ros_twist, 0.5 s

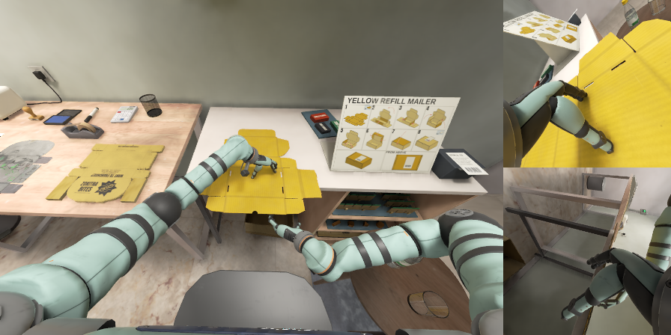R 347 -113 -25, 77 -17 -61, 21 98 0, 81, tips 13 -11 103, 18 88 105, 3 89 105. L 537 -39 13, 2 -3 -100, -34 94 -3, 81, tips 13 11 103, 18 -88 105, 4 -89 105. Base. Head 1 47. Camera 101 3 573, 64 2 -77, 2 -100 0

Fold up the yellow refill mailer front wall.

right_twist: {linear: {x: 0.038, y: 0.004, z: 0.113}, angular: {x: 0.01, y: 0.07, z: -0.21}}
right_gripper: {position: 0.081}
right_thumb: {thumb_x: 0.000, thumb_y: 0.000, thumb_z: 0.000}
right_index: {index_x: 0.000, index_y: 0.000, index_z: 0.000}
right_middle: {middle_x: 0.000, middle_y: 0.000, middle_z: 0.000}
left_twist: {linear: {x: 0.000, y: -0.001, z: 0.000}, angular: {x: 0.00, y: 0.00, z: 0.00}}
left_gripper: {position: 0.081}
left_thumb: {thumb_x: -0.002, thumb_y: -0.003, thumb_z: 0.000}
left_index: {index_x: 0.000, index_y: 0.000, index_z: 0.000}
left_middle: {middle_x: -0.002, middle_y: -0.002, middle_z: 0.000}
cmd_vel: {linear: {x: 0.000, y: 0.000}, angular: {z: 0.000}}
head: {pan: 0.00, tilt: 0.00}
